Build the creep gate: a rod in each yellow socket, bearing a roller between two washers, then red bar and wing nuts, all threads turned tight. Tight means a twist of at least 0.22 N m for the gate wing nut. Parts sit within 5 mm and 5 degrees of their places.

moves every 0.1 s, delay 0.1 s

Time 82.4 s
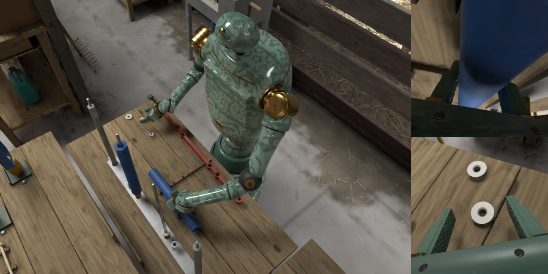C554 R411848542425563520526500597070e496790585 L461854418464581547421500438047e546781404

hold
L499494499
L499486498499501500500
L499470498
L500455497497502501500
L502442493492506502500e512477471
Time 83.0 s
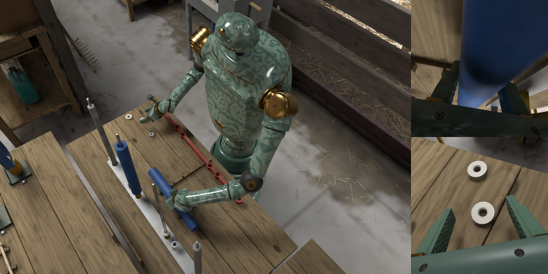C554 R411848542425563520526500597070e496790585 L460849417464581546421500439047e547780401

L504436490488511503500e508471469
L504433486484514504500e504467470
L504434484481516504500
L504434483480517504500
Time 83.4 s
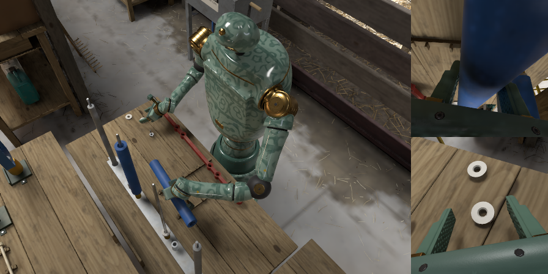C554 R411848542425563520526500597070e496790585 L461824414466587536414487451047e552769389

L504433482479517504500
L504433482479516504500
L504432482479516505500
L504432482480516505500
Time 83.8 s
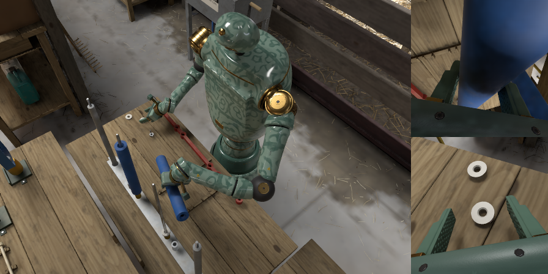C554 R411848542425563520526500597070e496790585 L463797406468593516407471479047e551754381

L503431482480517504500
L503432482479517504500
L503431483479516504500
L503431483479516505500
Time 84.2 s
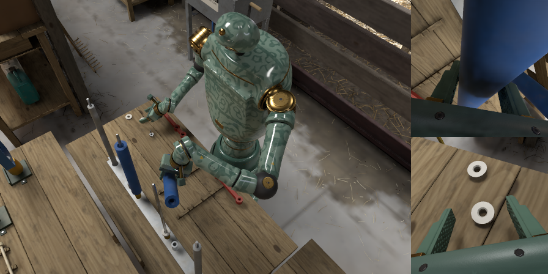C554 R411848542425563520526500597070e497790585 L465770399464593497407464511047e550738376

L502430483479516505500
L502430483479516505500
L502430483479516504500
L503431484479516504500e500475501
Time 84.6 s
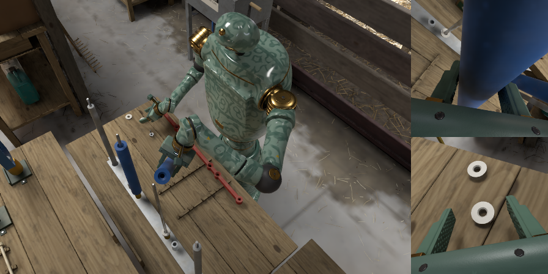C554 R411848542425563520526500597070e497790585 L466741392455587479416467543047e550723374

L502430485479516505500
L502431485480516505500
L502430485480516505500
L502433485480516505500
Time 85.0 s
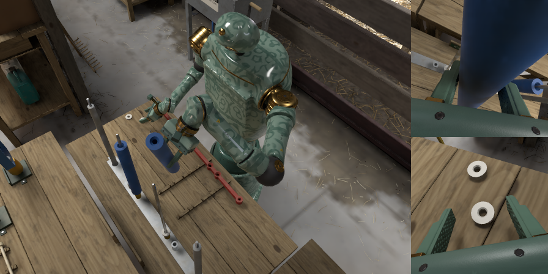C554 R411848542425563520526500597070e497790585 L467713385444575466431480570047e550712375

L499436485481515505500
L492449485485511504500
L483465484490508503500
L475482483494504502500
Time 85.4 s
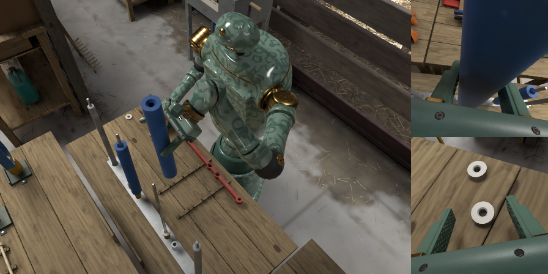C554 R411848542425563520526500597070e496790585 L466687379432562461448497585047e547706377

L471494483
L476500487
L484500492
L494500497
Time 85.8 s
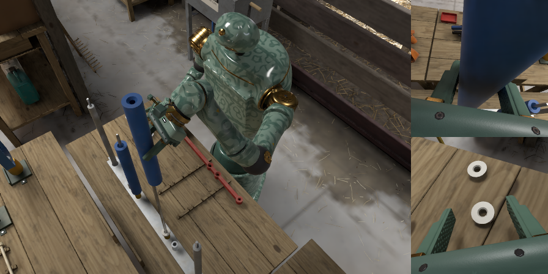C554 R411848542425564520526500597070e497790585 L455683372430559461451500587047e538706381

hold
hold
L500500501
hold
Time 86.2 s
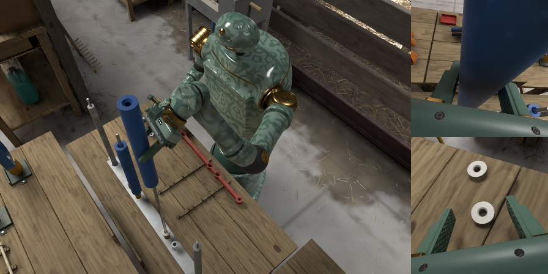C554 R411848542425563520526500597070e497790585 L454683371430559460451500587047e537706381

L502501501
L504504500500500501500
L505509500
L505513500501500501500
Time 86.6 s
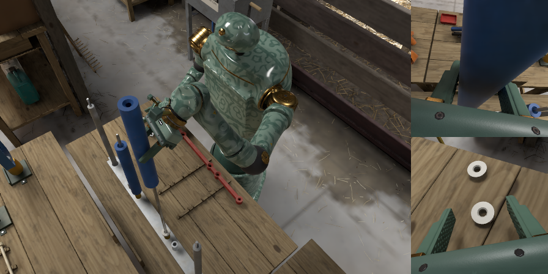C554 R411848542425564520526500597070e496790585 L454684371429559460451500587047e538707381

L503517500e505517495
L502523500
L501533500
L501542501
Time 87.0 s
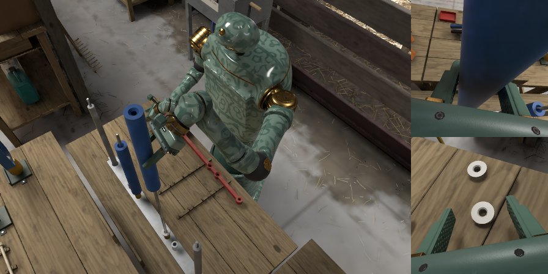C554 R411848542425564520526500597070e496790585 L455692371429558461451499587047e540714378

L500550501
L500552501
L501554501
L501554501
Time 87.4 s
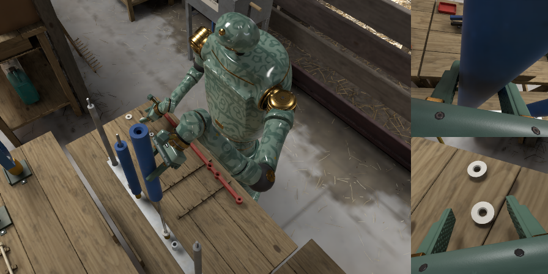C554 R411848542425564520526500597070e496790585 L455712371429558461451499587047e546727376

L501554501e515537502
L501553501
L501553501
L501553501
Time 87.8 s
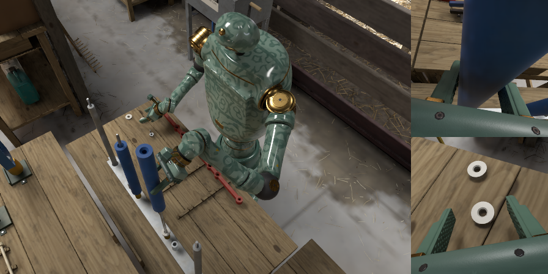C554 R411848542425564520526500597070e496790585 L455735371429558461451499587047e552742376

L501553501
L501554501
L501552501500501500500
L501552501e513526511
